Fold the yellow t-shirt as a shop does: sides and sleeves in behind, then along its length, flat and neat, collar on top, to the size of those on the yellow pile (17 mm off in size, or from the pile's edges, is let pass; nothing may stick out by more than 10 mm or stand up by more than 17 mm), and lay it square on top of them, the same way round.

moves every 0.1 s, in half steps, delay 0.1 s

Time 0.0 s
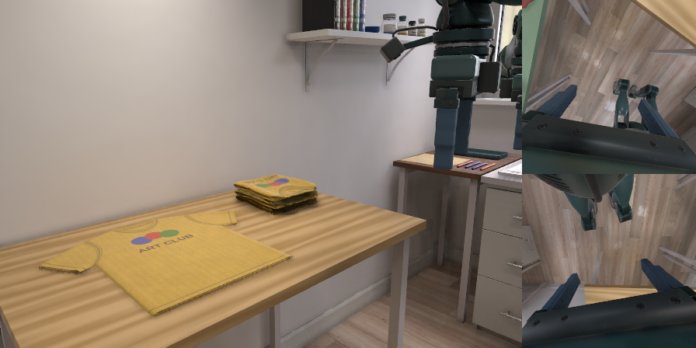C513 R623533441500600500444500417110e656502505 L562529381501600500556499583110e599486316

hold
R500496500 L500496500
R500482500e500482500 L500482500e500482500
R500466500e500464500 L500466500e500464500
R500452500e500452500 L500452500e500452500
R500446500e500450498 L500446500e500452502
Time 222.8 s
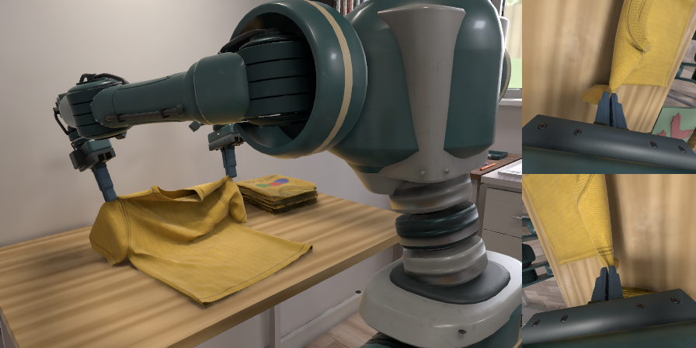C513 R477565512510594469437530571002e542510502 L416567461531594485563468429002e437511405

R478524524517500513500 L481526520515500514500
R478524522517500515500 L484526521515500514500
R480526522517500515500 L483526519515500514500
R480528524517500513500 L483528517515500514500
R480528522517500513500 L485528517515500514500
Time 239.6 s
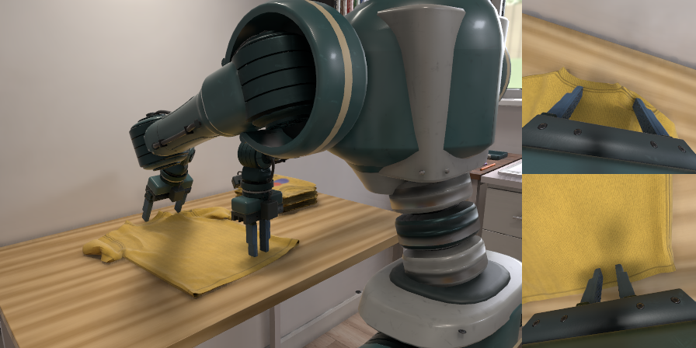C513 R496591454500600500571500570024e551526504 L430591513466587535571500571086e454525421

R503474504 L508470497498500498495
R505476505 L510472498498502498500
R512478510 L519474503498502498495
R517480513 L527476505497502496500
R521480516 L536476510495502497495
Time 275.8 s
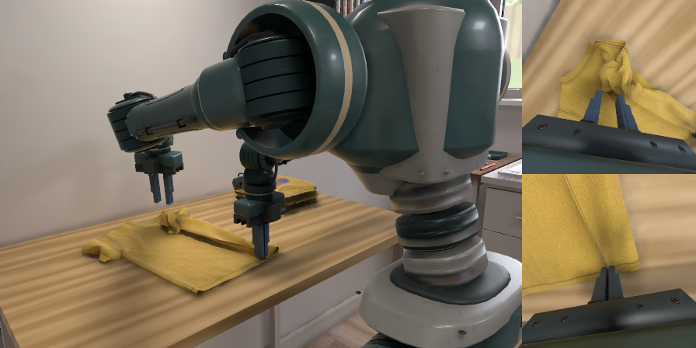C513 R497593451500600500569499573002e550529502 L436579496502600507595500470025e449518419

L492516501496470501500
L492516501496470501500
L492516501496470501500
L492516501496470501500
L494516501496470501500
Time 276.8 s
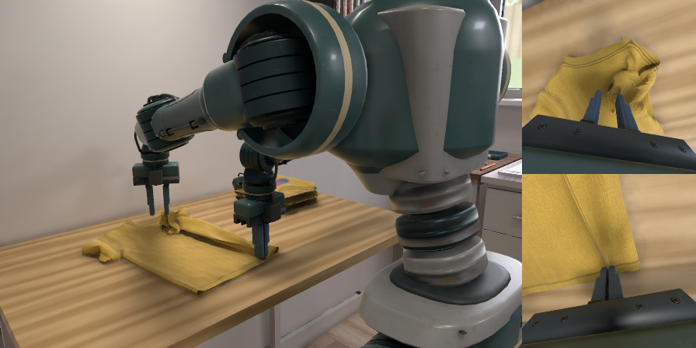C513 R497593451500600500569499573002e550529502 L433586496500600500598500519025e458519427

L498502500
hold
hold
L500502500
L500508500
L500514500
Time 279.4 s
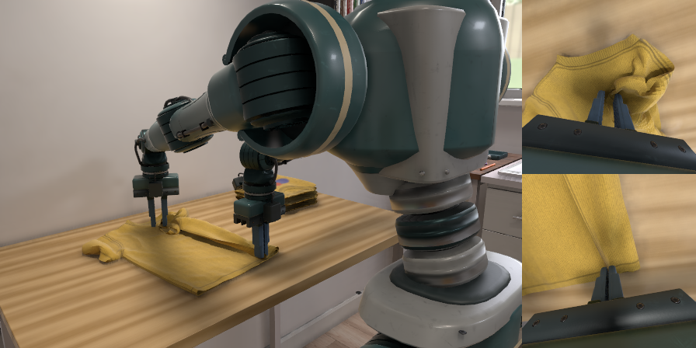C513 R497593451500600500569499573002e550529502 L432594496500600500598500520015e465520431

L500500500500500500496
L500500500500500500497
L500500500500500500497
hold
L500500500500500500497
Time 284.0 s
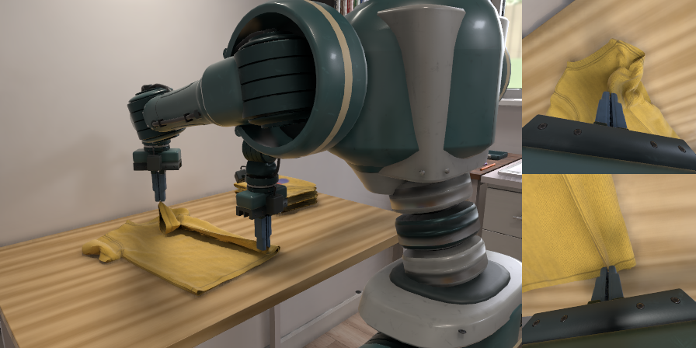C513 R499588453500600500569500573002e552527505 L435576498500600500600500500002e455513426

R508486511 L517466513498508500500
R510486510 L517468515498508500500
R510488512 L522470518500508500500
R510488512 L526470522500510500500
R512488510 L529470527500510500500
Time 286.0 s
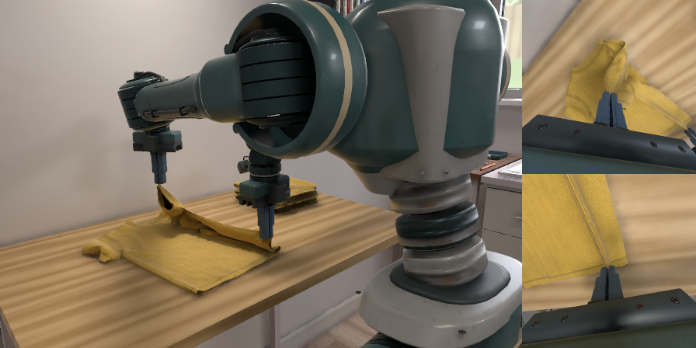C513 R499585454500600500569499573002e553525505 L433567495500600500597500477002e449511421

R492514491 L474536472
R492514491 L477540476
R492514491 L480540477
R495514493 L483540483
R495514495 L485536486
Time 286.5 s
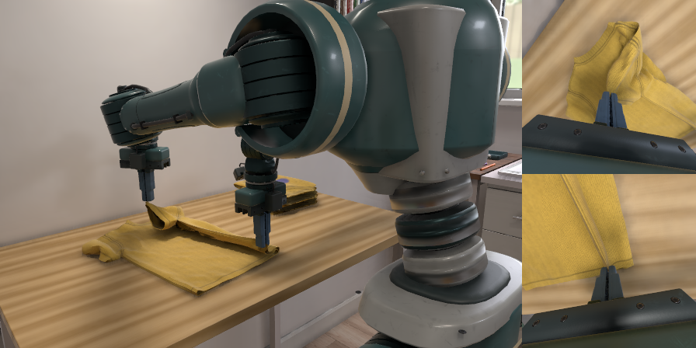C513 R497588452500600500569499573002e551527503 L427577488500600500597500477002e446516415

R497512494 L490534488
R497510496 L492530491
R497508496 L493528493
R498508498 L495526493
R500508498 L497522494
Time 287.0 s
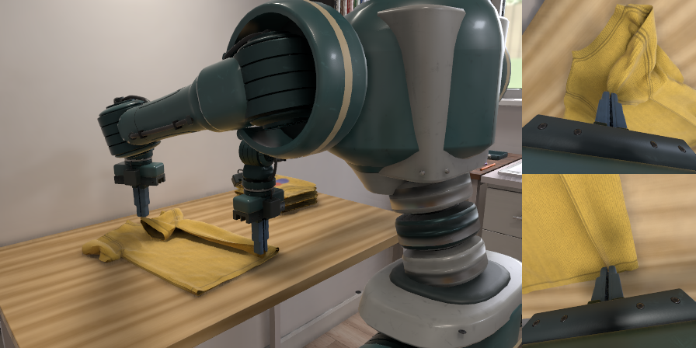C513 R496591450500600500569499573002e550529502 L425585486500600500597500477002e446520414

R500506498 L497518496
R500504498 L498514498
R500504500 L500512500
R500504500 L500510500
L500506500
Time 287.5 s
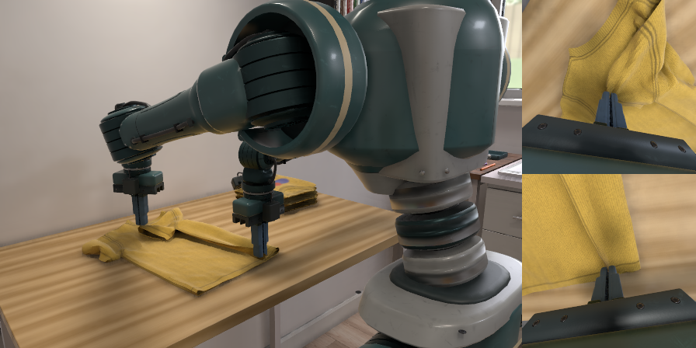C513 R496593450500600500569499573002e550529502 L425589485500600500597500477002e446522414

hold
hold
R500498500 L502494502
R500496502 L504488501
R500492502 L505480503
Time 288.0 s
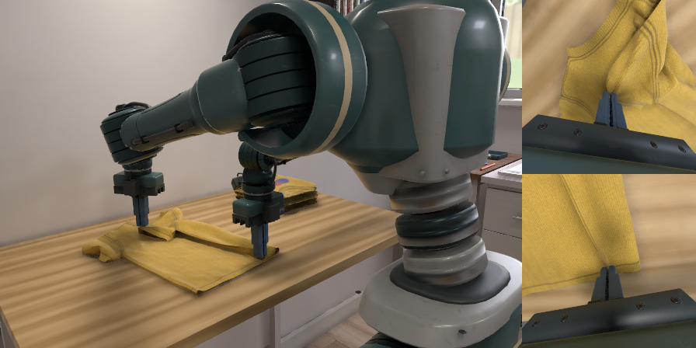C513 R496592450500600500569499573002e550529502 L425588485500600500597500477002e446522414

R501490504 L507476503
R501486504 L511470504
R503484506 L516466507e494478501
R505484505 L518460511
R505484507 L521458514
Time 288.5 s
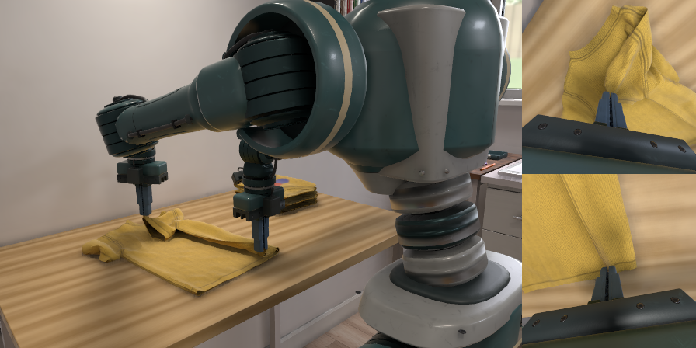C513 R497589451500600500569500573002e551527503 L428580487500600500597500477002e445517414

R505484507 L526460518
R508484509 L528462519
R508486509 L528466521500502500500
R508486511 L527468524504502499500
R510488510 L529470527508500499500
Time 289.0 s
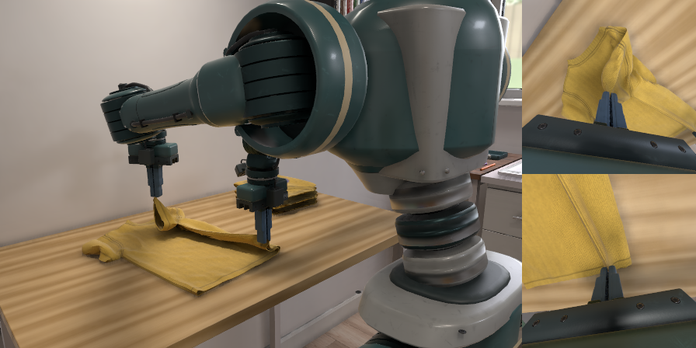C513 R499585454500600500569500573002e553525505 L435571492500600501597500476002e447513418

R510488510 L534470530511500496500
R512490512 L539470535513502495500
R515490514 L539472537515502495500
R515492516 L542476541515500495500
R515492516 L545480543515500495500
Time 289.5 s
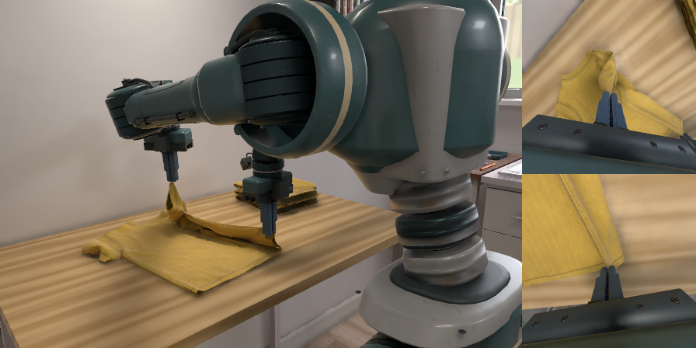C513 R502582457500600500569500573002e557524508 L444563501504599513597499476002e448512420

R517494515 L545484545515502495500
R517496517 L545488545515502495500
R515498516 L543496543513502495500e517498515
R515500516 L542502541513502495500
R515502516 L540506541515502495500
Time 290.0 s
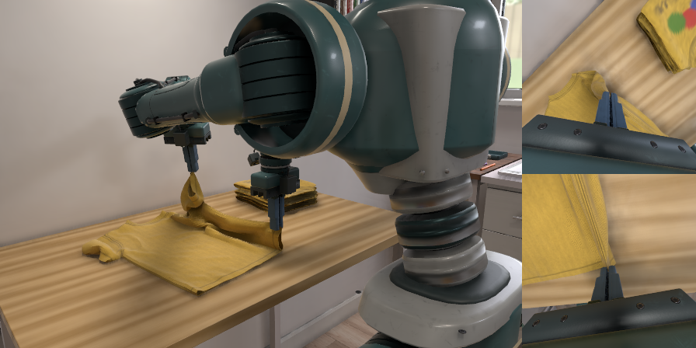C513 R506581461500600500569500573002e562523511 L456561513508596525597498475002e453512424

R515506516 L543512543515502495500
R515508516e520494510 L541518543515504495500
R517508515 L541522543515504495500
R515508514 L536522540513502495500
R512510512 L533522537511502496500
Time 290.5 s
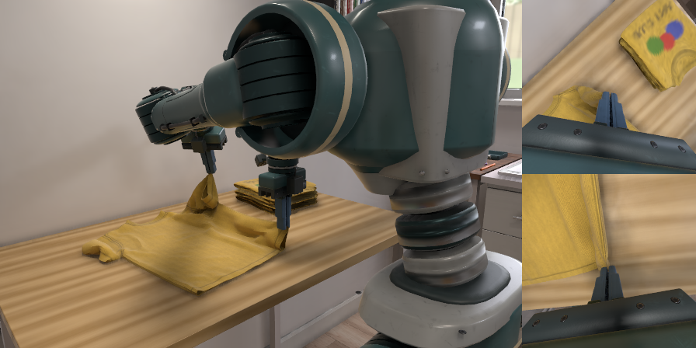C513 R510583465500600500569500573002e567522513 L466565524513592537596498472002e459516428

R510510510 L530524529509502496500
R510508510 L525522524510502498500
R507506507 L518516519
R505506505 L513512514504500499500
L508506509
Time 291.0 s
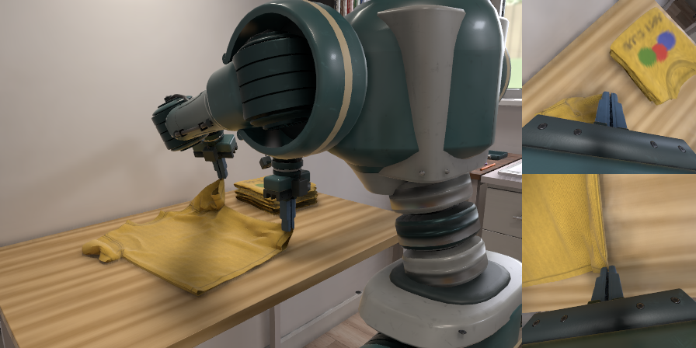C513 R513585467500600501569499573002e570522514 L472570530515589543596498471002e464519431

L502502502502500500500
L500500500
hold
hold
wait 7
R498498498 L497496496
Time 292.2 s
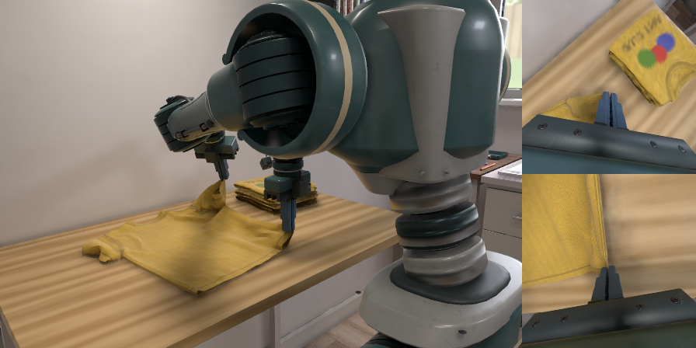C513 R513585467500600501569499573002e571522514 L472571530515589544596498471002e464520431

R497496496 L493492493498500500500
R495494495 L486488488496500501500
R495494495 L483486485494500501500
R493494493 L480484479492498501500
R490492492 L480482477492498501500
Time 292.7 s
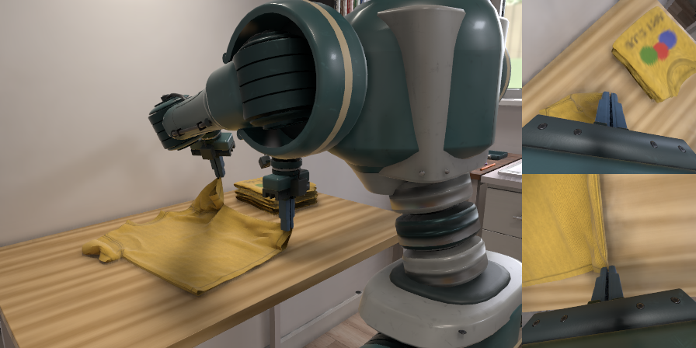C513 R511584466500600500569500573002e569522514 L469568527514590540596497472002e461518429

R490492490 L474482472490498502500
R488492490 L472482471490500502500e477480488
R488492488 L468482467489498504500
R487492486 L465482464489498504500
R487494484 L465486464489498504500
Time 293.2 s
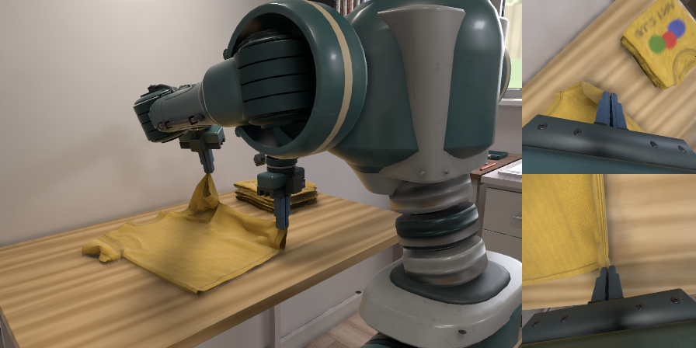C513 R508582463500600501569499573002e565522512 L461563519511594532596498473002e455514426

R485494484 L465488464488498502500
R485496486 L465494464486498503500
R488498488 L465496464487498505500
R487502486 L465500464487498505500
R487502486 L465502464487500505500
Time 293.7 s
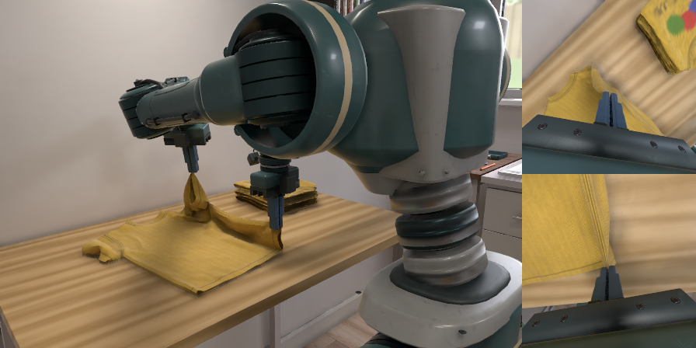C513 R505581459500600500569500573002e560522510 L452561509508597522597498475002e451512422

R485504486 L462508462487500505500
R485506486 L462512462485500505500
R485508484 L464516462485498505500
R487510486 L465516464487498505500
R488510488 L467520465487500505500
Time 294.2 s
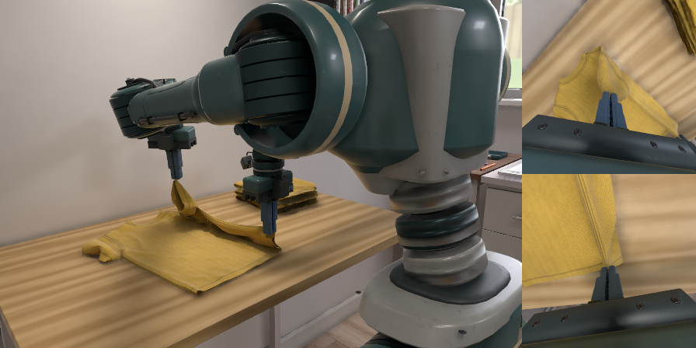C513 R501583456500600500569499573002e555524507 L443564499504599509597499476002e448512420

R488510490 L468522467487500505500
R488510490 L470524469487498505500
R490510490 L473524473491500504500
R492510491 L475528474494500501500e489502486
R494512491 L475532476498500500500e486508478
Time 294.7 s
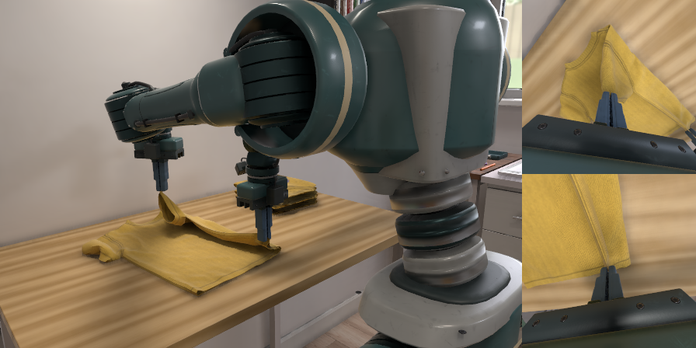C513 R498585453500600500569499573002e552525505 L435571492501600500597499476002e447513418

R494512491 L478536478
R495514493 L480540479
R495514495 L483540483
R495512495 L485538486
R497510494 L490534488
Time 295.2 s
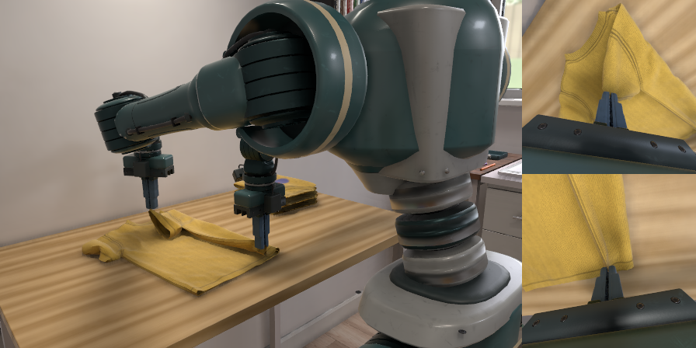C513 R497589451500600500569499573002e550527503 L430581487501600500597499476002e444518413

R497510496 L492532489
R497512496 L492530491
R497510496 L493526493
R500508498 L495522495
R500506498 L495518497
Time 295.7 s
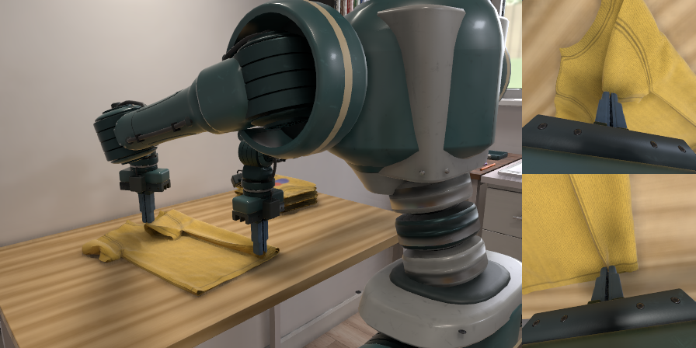C513 R496591450500600500569499573002e550529502 L428588484500600500597500476002e444522412

R500506498 L498514498
R498506498 L500512500
L500510500
R500502500 L500508500
hold
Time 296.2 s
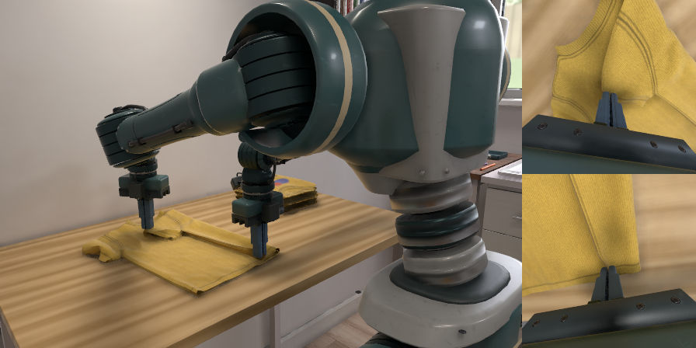C513 R496592450500600500569499573002e550529502 L428591484500600500597500476002e445523412

L500502500
hold
hold
R500500500500500500521 L500500500500500500522
hold
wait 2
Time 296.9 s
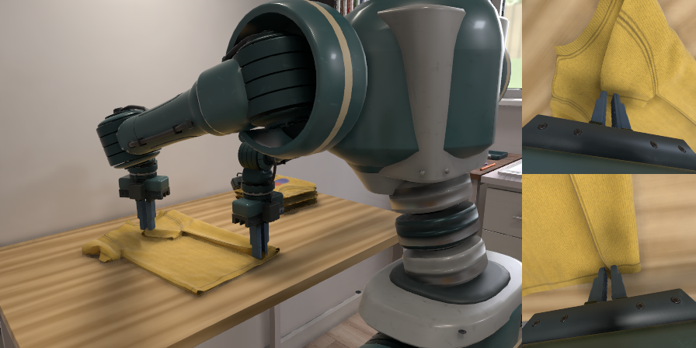C513 R496593450500600500569499573018e550529502 L428591484500600500597500476019e445523412

hold
hold
L500498500
R500498500 L500496500
R500494500 L500494500
R500492500 L500492500
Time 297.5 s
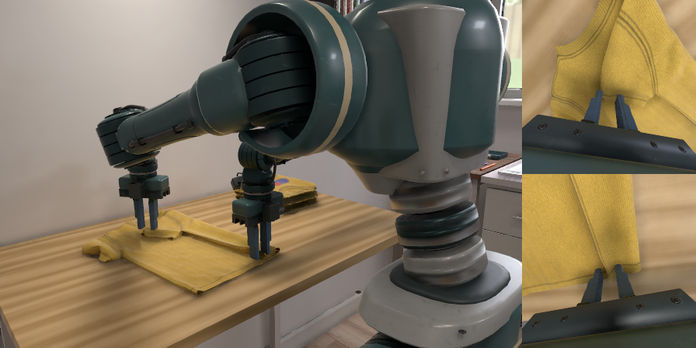C513 R496592450500600500569499573023e550529502 L428591484500600500597500476024e445523412

R500490500 L500490500
R500490500 L500490500
R498488500 L500486498
R498484500 L497480496
R497480496 L495476495
